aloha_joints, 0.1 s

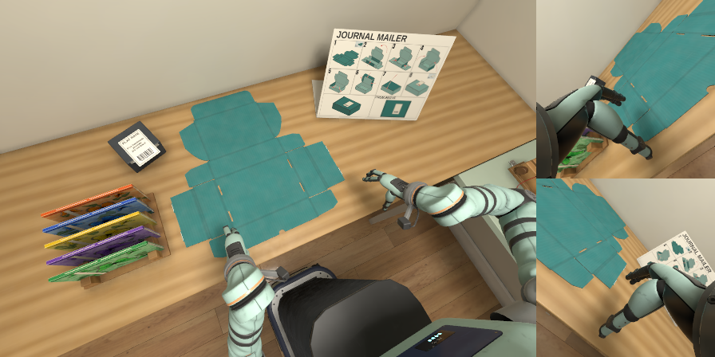R joints 37 57 -33 143 79 -123 111, 390 -195 144, 0 0 -100, 100 0 0, 81, tips 13 -10 103, 18 89 104, 3 90 105. L joints 20 14 -1 139 71 -149 76, 408 225 134, 0 0 -100, -100 0 0, 81, tips 13 10 103, 18 -89 104, 3 -90 105. Torso joints 247. Base. Camera 345 229 774, 30 -22 -93, -41 -91 9
[0.346, 0.248, -0.011, 2.419, 1.242, -2.602, 1.333, 1.00, 0.013, 0.010, 0.103, 0.018, -0.089, 0.104, 0.003, -0.090, 0.105, 0.643, 1.002, -0.572, 2.502, 1.380, -2.147, 1.932, 1.00, 0.013, -0.010, 0.103, 0.018, 0.089, 0.104, 0.003, 0.090, 0.105, 0.247, 0.000, 0.000, 0.000]

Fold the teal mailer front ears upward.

[0.323, 0.278, -0.014, 2.410, 1.153, -2.480, 1.274, 1.00, 0.013, 0.010, 0.103, 0.018, -0.089, 0.104, 0.003, -0.090, 0.105, 0.628, 0.977, -0.584, 2.487, 1.311, -2.140, 1.934, 1.00, 0.013, -0.010, 0.103, 0.018, 0.089, 0.104, 0.003, 0.090, 0.105, 0.247, 0.000, 0.000, 0.000]
